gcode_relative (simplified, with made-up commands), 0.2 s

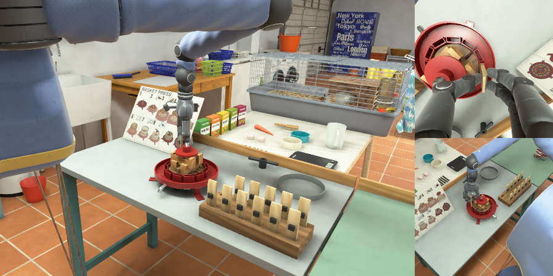R 664 130 952, 3 6 -100, 46 88 7, 8, tips 0 -16 176, 15 14 178, -15 15 178. Base. Camera -22 -906 1415, 58 74 -34, 80 -60 4

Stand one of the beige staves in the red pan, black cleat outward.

G91 G1 X0.2 Y-0.4 Z17.6 A0.0 B0.0 C0.0 S13.7
M100 (thumb) 0.0 -3.8 0.3
M100 (index) 0.0 3.7 0.4
M100 (middle) 0.0 3.7 0.4
